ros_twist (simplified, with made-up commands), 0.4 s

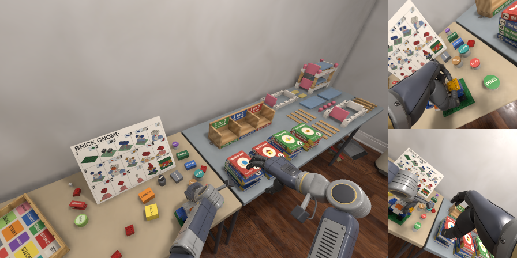R 440 -280 334, 39 19 -90, 81 40 43, 75, tips 15 2 124, 24 91 125, 6 92 125, -10 40 66, -21 39 59. L 527 -104 87, 0 -8 -100, -93 -36 3, 17, tips 16 -24 108, 17 -65 109, 6 -45 63, -10 -43 56, -22 -42 51. Base. Camera 117 -15 852, 75 -12 -65, -15 -99 0

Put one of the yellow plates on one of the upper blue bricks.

right_twist: {linear: {x: 0.000, y: 0.000, z: 0.000}, angular: {x: 0.00, y: 0.00, z: 0.00}}
right_gripper: {position: 0.074}
right_thumb: {thumb_x: 0.000, thumb_y: 0.000, thumb_z: 0.000}
right_index: {index_x: 0.000, index_y: 0.000, index_z: 0.000}
right_middle: {middle_x: 0.000, middle_y: 0.000, middle_z: 0.000}
right_ring: {ring_x: 0.000, ring_y: 0.000, ring_z: 0.000}
right_little: {little_x: 0.000, little_y: 0.000, little_z: 0.000}
left_twist: {linear: {x: 0.001, y: 0.003, z: -0.001}, angular: {x: 0.00, y: -0.01, z: 0.04}}
left_gripper: {position: 0.001}
left_thumb: {thumb_x: 0.000, thumb_y: 0.000, thumb_z: 0.000}
left_index: {index_x: 0.000, index_y: 0.000, index_z: 0.000}
left_middle: {middle_x: 0.000, middle_y: 0.000, middle_z: 0.000}
left_ring: {ring_x: 0.000, ring_y: 0.000, ring_z: 0.000}
left_little: {little_x: 0.000, little_y: 0.000, little_z: 0.000}
cmd_vel: {linear: {x: 0.000, y: 0.000}, angular: {z: 0.000}}
